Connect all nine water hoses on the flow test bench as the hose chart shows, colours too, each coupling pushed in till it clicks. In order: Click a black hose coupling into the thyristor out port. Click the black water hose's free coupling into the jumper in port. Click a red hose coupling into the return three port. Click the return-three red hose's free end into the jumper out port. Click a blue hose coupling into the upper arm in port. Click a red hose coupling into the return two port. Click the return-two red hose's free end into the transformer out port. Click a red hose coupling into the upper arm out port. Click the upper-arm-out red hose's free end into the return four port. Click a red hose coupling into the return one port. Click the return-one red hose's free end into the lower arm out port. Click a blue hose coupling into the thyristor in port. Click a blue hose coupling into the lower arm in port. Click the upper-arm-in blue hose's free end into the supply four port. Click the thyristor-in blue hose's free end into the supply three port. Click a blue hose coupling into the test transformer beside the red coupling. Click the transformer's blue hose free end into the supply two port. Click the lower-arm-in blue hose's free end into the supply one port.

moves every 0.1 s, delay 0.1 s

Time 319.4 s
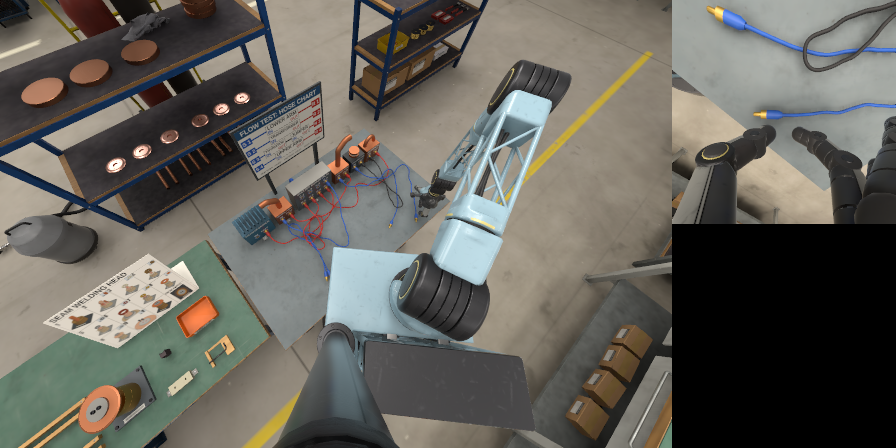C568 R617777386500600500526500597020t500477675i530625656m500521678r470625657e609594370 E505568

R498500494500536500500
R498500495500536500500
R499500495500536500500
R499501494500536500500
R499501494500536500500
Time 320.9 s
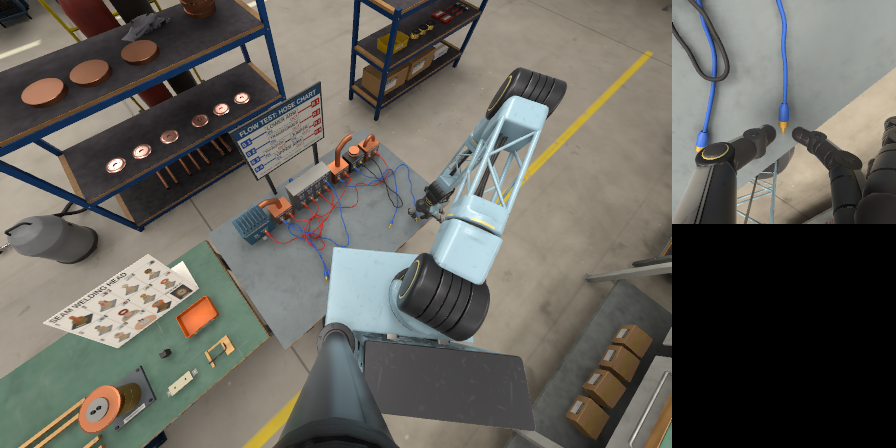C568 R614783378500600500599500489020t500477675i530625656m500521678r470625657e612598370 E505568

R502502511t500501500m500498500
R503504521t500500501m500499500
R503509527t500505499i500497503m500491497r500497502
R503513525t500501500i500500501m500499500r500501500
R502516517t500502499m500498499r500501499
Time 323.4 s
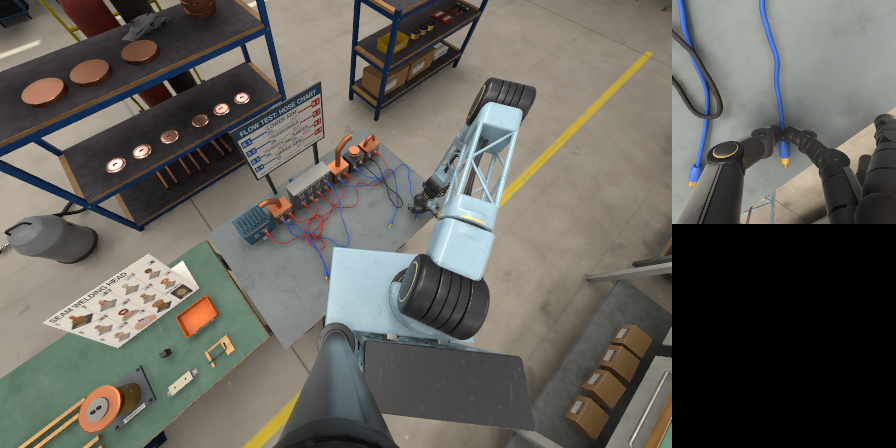C568 R616790389499600500599501489000t500487676i530617663m500509679r470615665e604607375 E505568

R500481503i500492505r500492505
R499479503i500492505r500492505
R500481504i500492505r500492504
R500485503i500492505r500494503
R501490502i500491504r500495502
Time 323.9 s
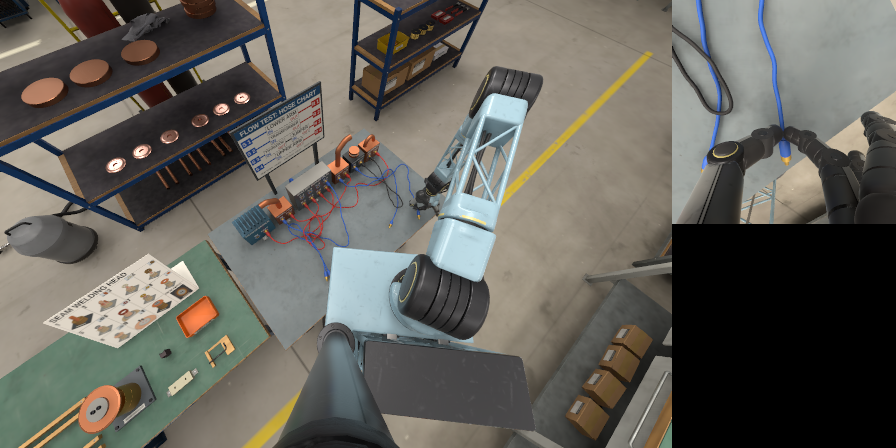C568 R616782391500600500599500489000t500487676i530604671m500509679r470603673e602599375 E505568

Ri500494503r500495502
Ri500495502r500495502
hold
hold
hold
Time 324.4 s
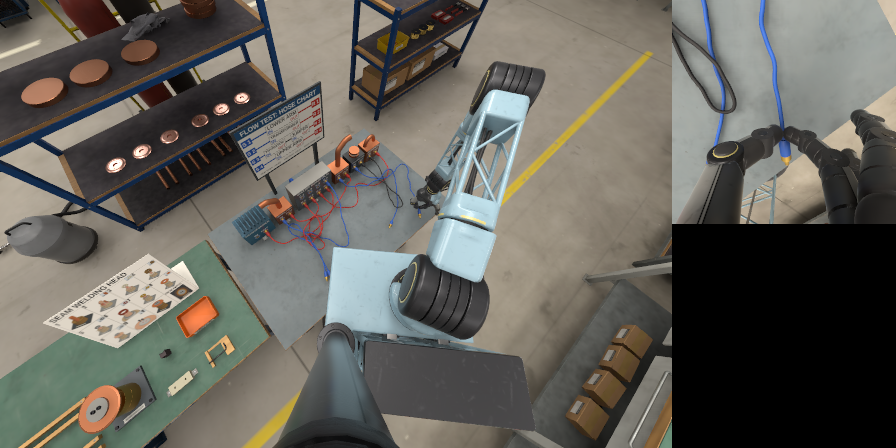C568 R616780391500600500599500489000t500487676i530595676m500509679r470595676e601597374 E505568

R488497500500506500500
R476493501499513500500
R461488502499521500500
R453486501499527500500
R449486500499531500500
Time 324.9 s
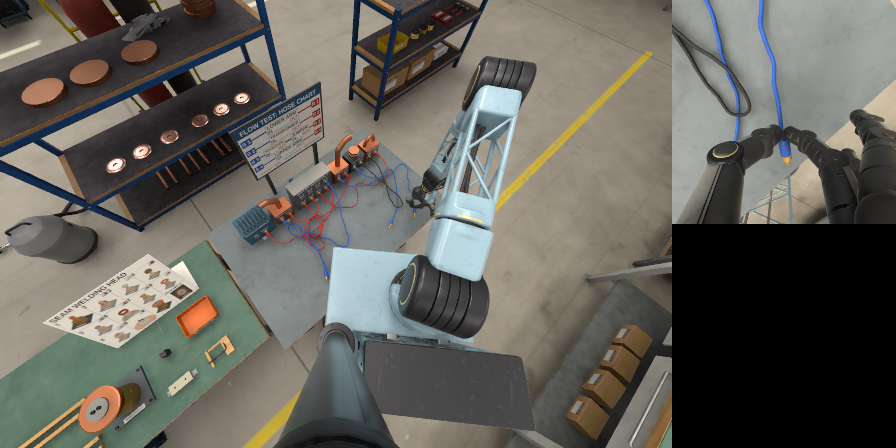C568 R607777391499600499596500472000t500487676i530595676m500509679r470595676e593594376 E505568

R449486500499533501500
R448485500499533501500
R447486499499532501500
R447486498499532501500
R447487496499532502500
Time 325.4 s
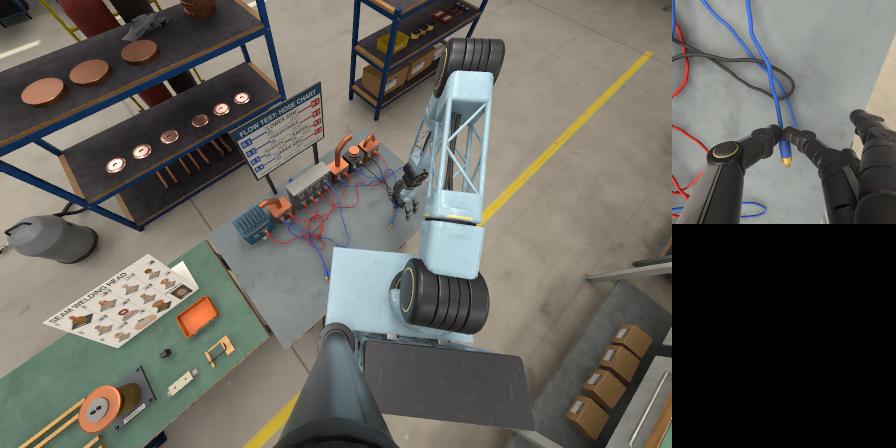C568 R578769391498600498561500421000t500487676i530595676m500508678r470595676e567584380 E505568

R448487496499532502500
R448488496499532502500
R447489495500533502500
R448490495500532502500
R454491495500530502500e528497497
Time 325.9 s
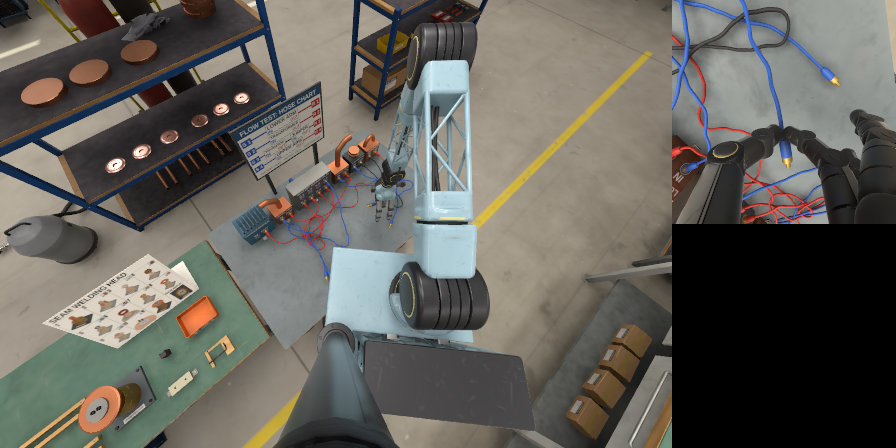C568 R554763390495600500512500401000t500487676i530595676m500508678r470595676e558579378 E505568

R455493497500528502500e532504499
R449493498500530502500e534510500
R447493498500532502500
R448495498501532502500
R445496500501532502500
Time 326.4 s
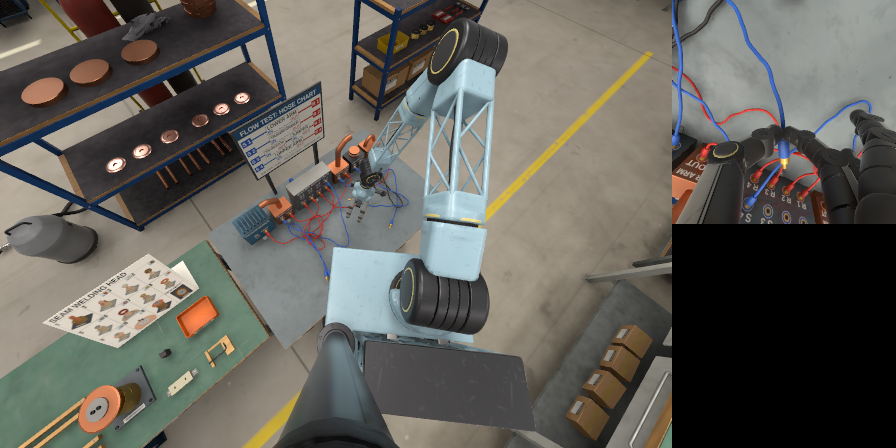C568 R526759388493600503454500411000t500487676i530595676m500507678r470595676e570582379 E505568

R445499503501530502500
R447501507501525501500
R452507514501517501500
R458513523501508501500
R468516527
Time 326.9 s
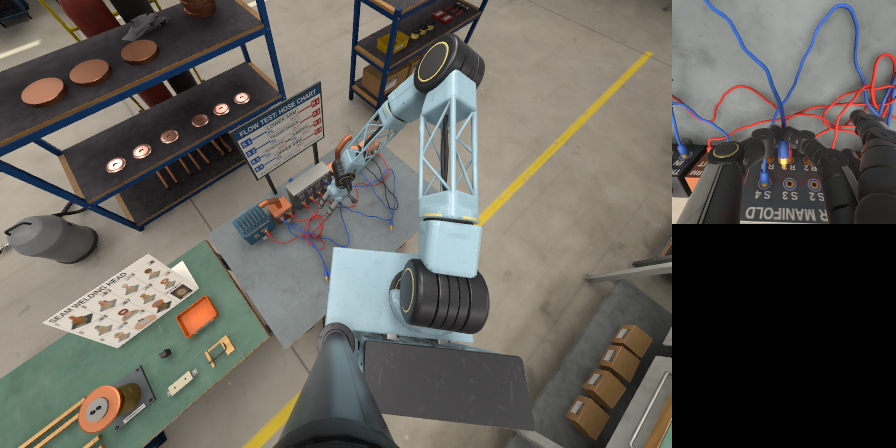C568 R502759391494600507422500437000t500487676i530595676m500507678r470595676e564590382 E505568

R478514524
R487508516
R495503507
hold
hold
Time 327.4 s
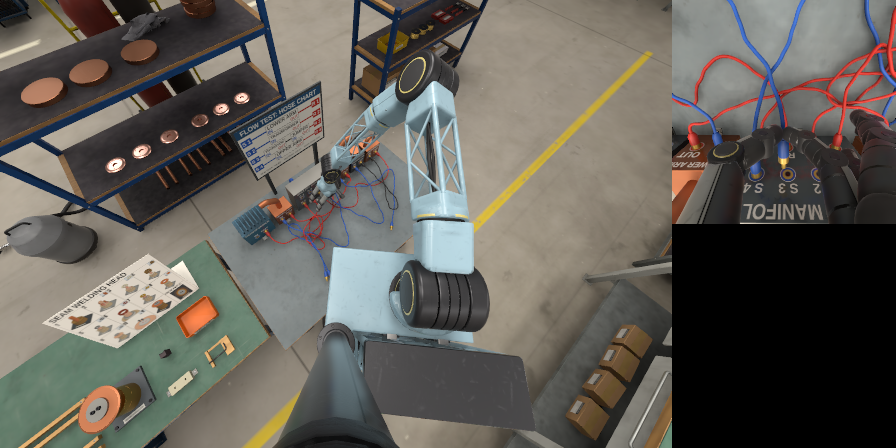C568 R491765401494600508421500439000t500487676i530595676m500507678r470595676e557599384 E505568

hold
R497499501498500498500
R495499502496500497500
R492499502495500496500
R494500502495500496500
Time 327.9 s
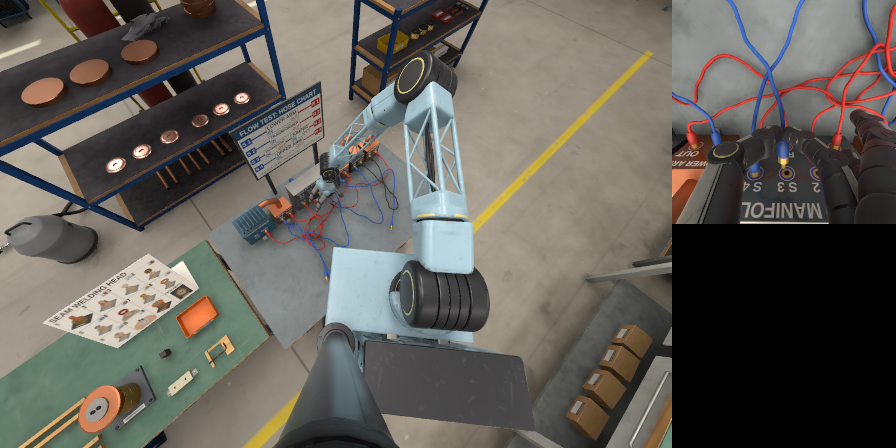C568 R490765402497600505421500439000t500487676i530595676m500507678r470595676e556600385 E505568

R494499502495500496500e494510502
R495499504495501497500e495509502
R494500504e496506501
R495500504499500499500e498506501
R496500505e498503500
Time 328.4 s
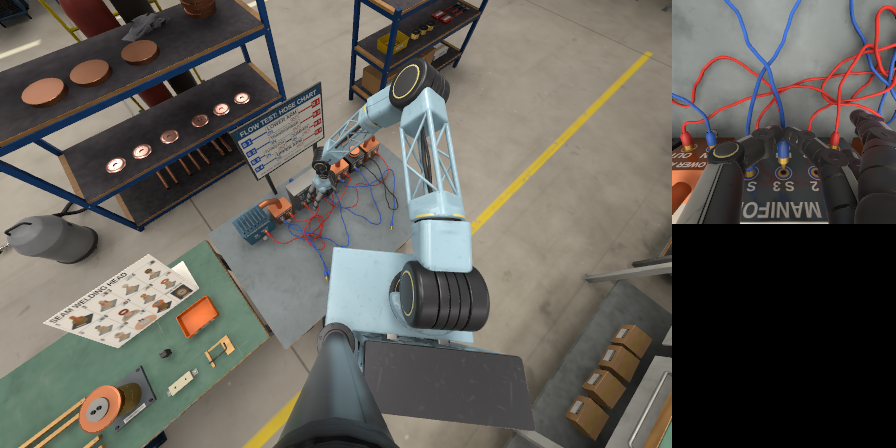C568 R487765403502600497420500439000t500487676i530595676m500507678r470595676e554604385 E505568

R495499506
R496500506
R496499505
hold
hold
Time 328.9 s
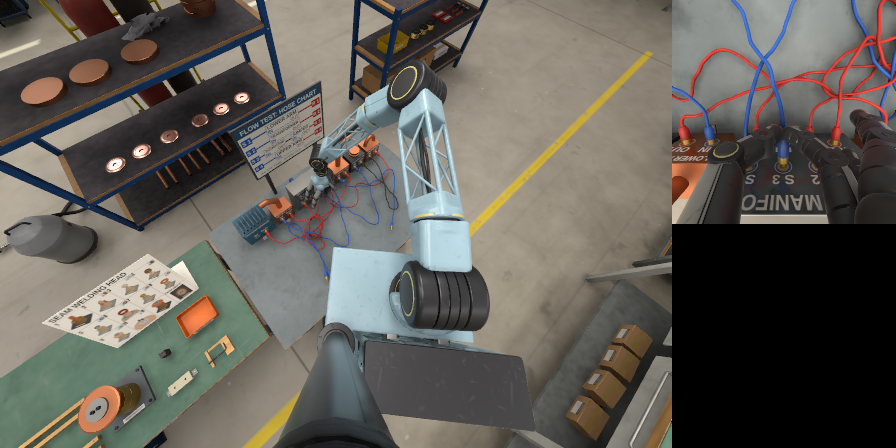C568 R485764405502600497421500439000t500487676i530595676m500507678r470595676e553605385 E505568

hold
R498499501502497502500
R498498502504493504500
R497497503504493504500
R496497504503495503500
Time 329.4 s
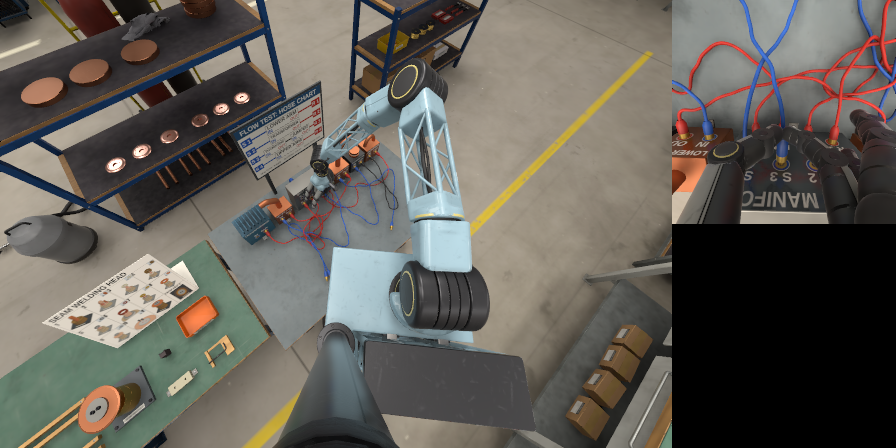C568 R485764406500600501424500435000t500487676i530595676m500507678r470595676e553604385 E505568

R494499506
R493500507
R491499510
R490499511t500518491i500501500m500474485r500501500
R491499511t500514493i500504498m500479489r500503499
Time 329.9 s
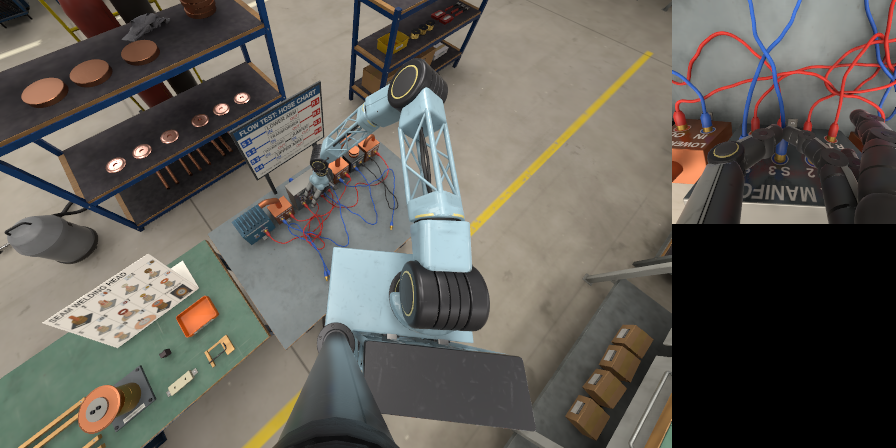C568 R483764408498600501426500433000t500487676i530595676m500507678r470595676e552604386 E505568

R494499506t500511496i500507497m500485493r500506497
R498498501t500507497i500510495m500491496r500509495
R502498497t500506498i500511494m500492497r500512493
R502498497t500507497i500510494m500491496r500511493
Rt500508497i500508495m500490495r500508495
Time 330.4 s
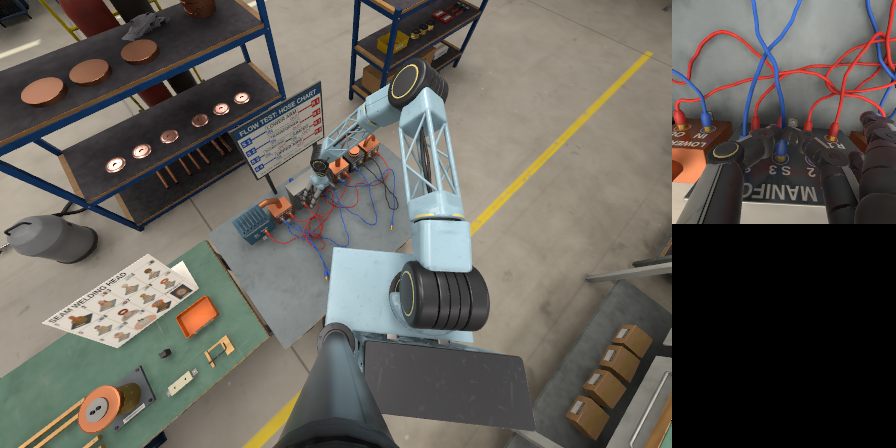C568 R484764407498600502426500433000t500486677i530607670m500508679r470607670e553604385 E505568

Rt500509496i500504497m500488494
Rt500510496i500501499m500487494r500501500
hold
Rt500505497i500503498m500493496r500503498
R500498499t500497498i500509494m500505498r500508494
Rt500491499i500511491m500512499r500512491
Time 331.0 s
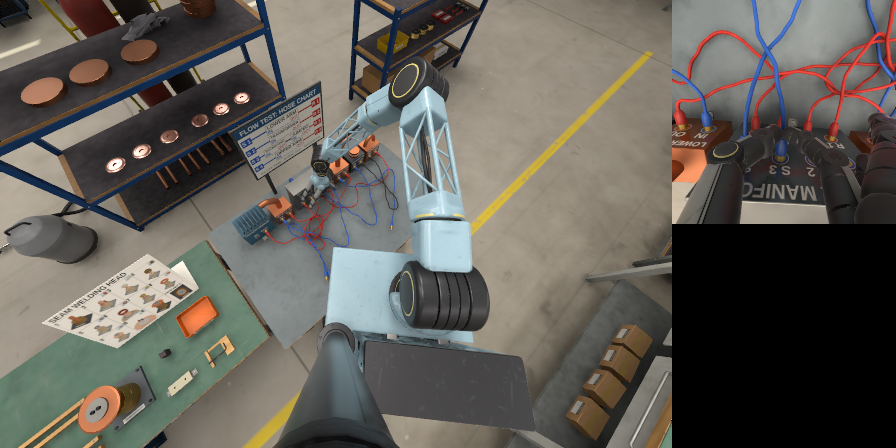C568 R483764407498600502426500432000t500486676i530614666m500508678r470614666e553603385 E505568

R501496499t500491500i500509493m500513500
R503490495500497500500m500509501
R505482489500492500500i500505496r500502498
R506482480500482500500
R506487472500473499500
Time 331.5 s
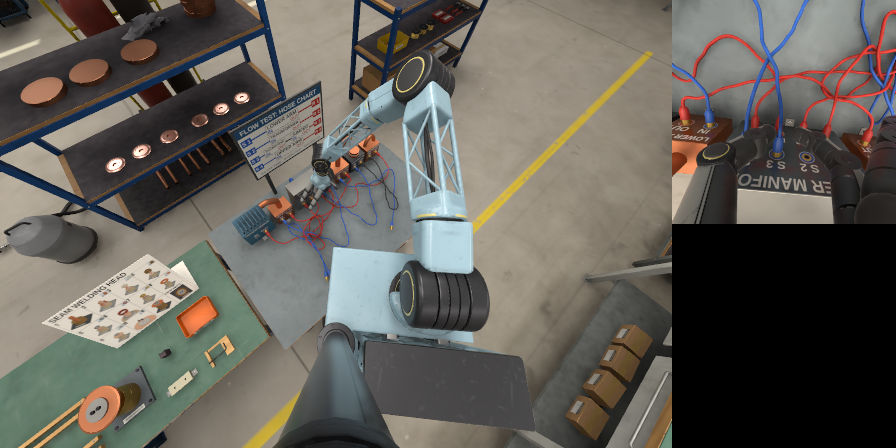C568 R485758404497600502432500427020t500477676i530624658m500521678r470624657e555599384 E505568

R504494469500466499500
R502497469500463499500
R502500469499463499500
R503501469499463499500
R502502469499463500500
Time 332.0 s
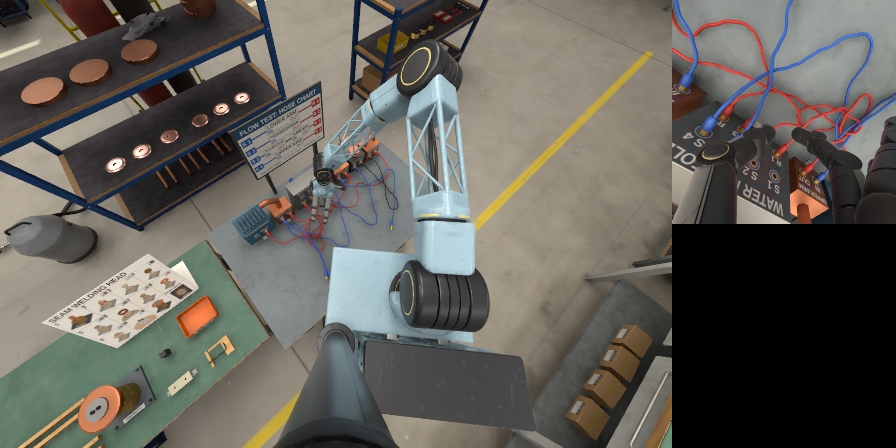C568 R486756386498600501494500400021t500477676i530625656m500521678r470625657e555593383 E505568

R501503469499463500500
R501503469500463499500
R501503469500463499500
R501503469500463499500
R502504468500463499500
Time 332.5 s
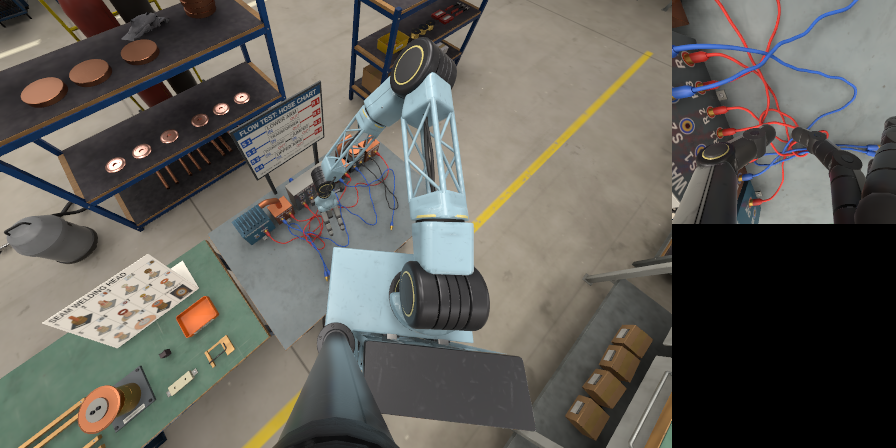C568 R487757372499600499552500414021t500477676i530625656m500521678r470625657e552592383 E505568

R502504469500463500500
R500504469500464500500
R501504469500464499500
R501503469500463499500
R501503469500463500500
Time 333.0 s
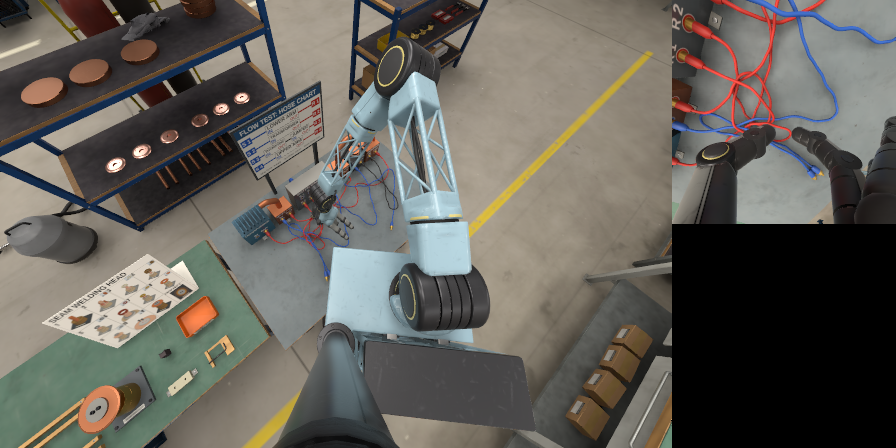C568 R488760356500600500594500465021t500477676i530625656m500521678r470625657e541590382 E505568

R501504467500464500500
R502505457500469500500
R502506447500476499500
R502508436500487499500e486534506
R502509430500495500500
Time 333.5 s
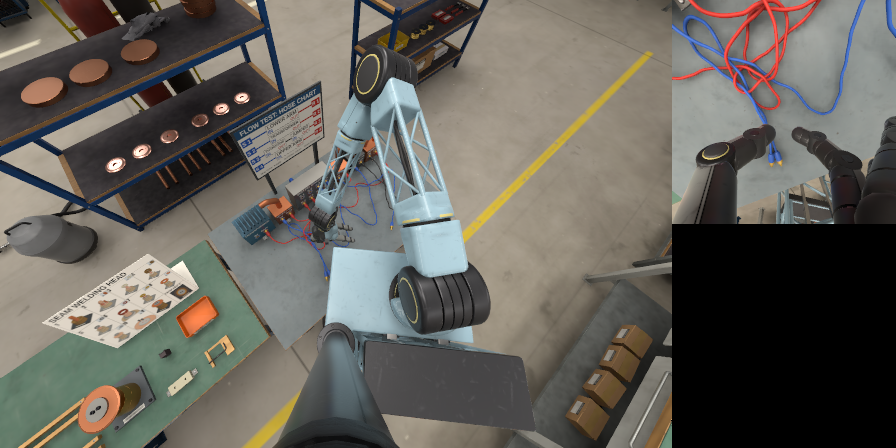C568 R488763331500600500598500520021t500477676i530625656m500521678r470625657e528597381 E505568

R503513429
R502517432
R501527441
R501535454
R502537473
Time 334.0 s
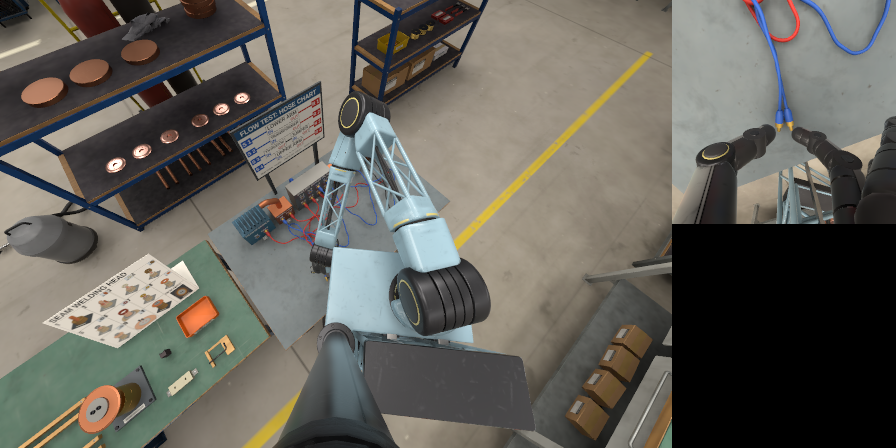C568 R489772301500600500598500520021t500477676i530625656m500521678r470625657e521622382 E505568

R501531489
R500519498
hold
hold
hold
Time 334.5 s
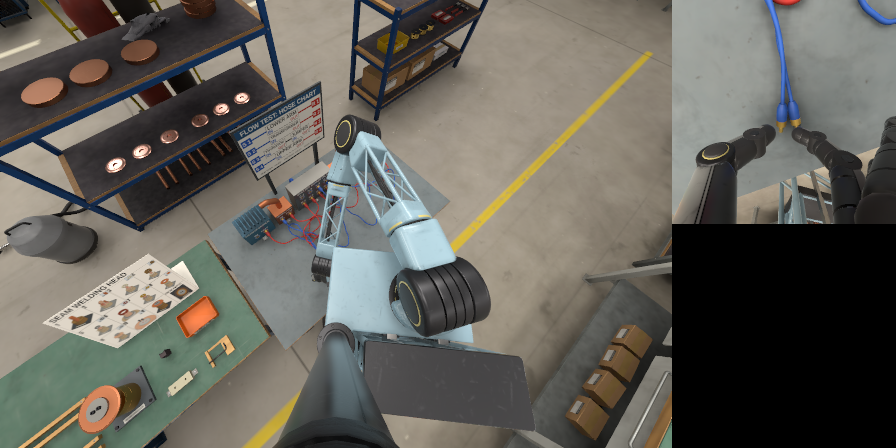C568 R489783296500600500598500520021t500477676i530625656m500521678r470625657e517639380 E505568

R498506493
R496512486
R496517486
R496517492501501500500
R492512497
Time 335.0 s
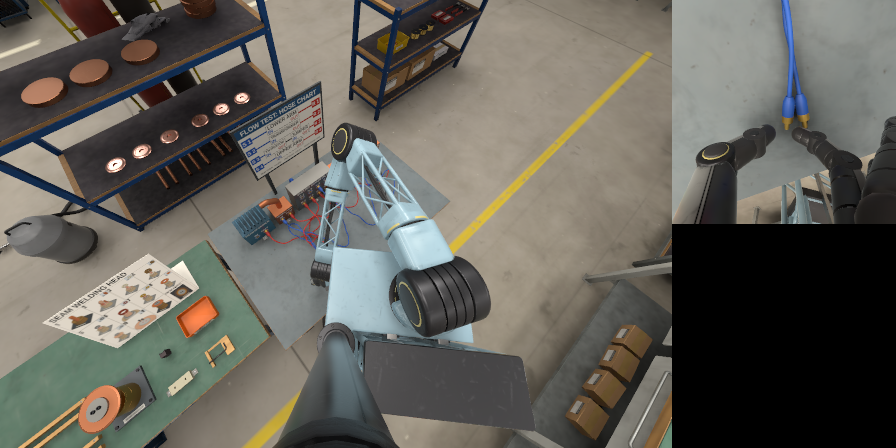C568 R488788292500600500598500520021t500477676i530625656m500521678r470625657e515645379 E505568

R485505500500500500500
R481500502
R479500503
R479500504
R480500504
